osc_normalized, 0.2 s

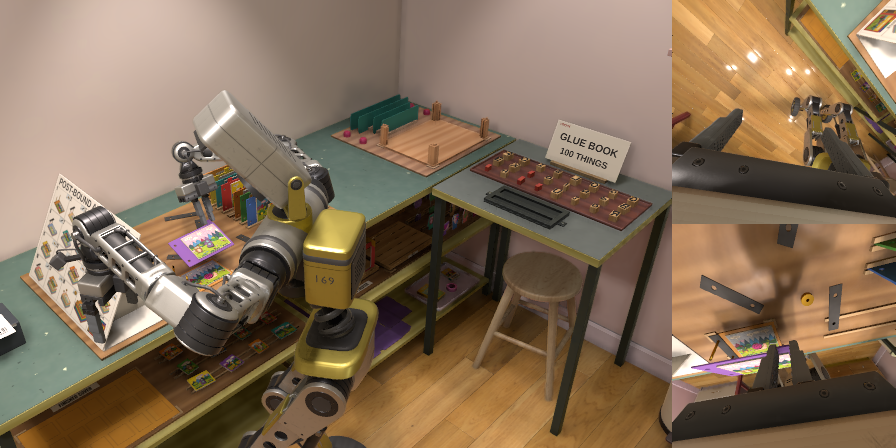R 407 -289 129, -34 19 -92, -50 -87 0, 16. L 271 378 329, 0 0 -100, 0 -100 0, 110. Base. Camera -422 1243 1185, 23 -81 -54, -96 -27 -1

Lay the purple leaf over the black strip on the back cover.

[-0.018, 0.120, -0.072, 0.116, 0.193, 0.002, 0.76, 0.000, 0.000, 0.000, 0.000, 0.000, 0.000, -1.00, 0.000, 0.000, 0.000]
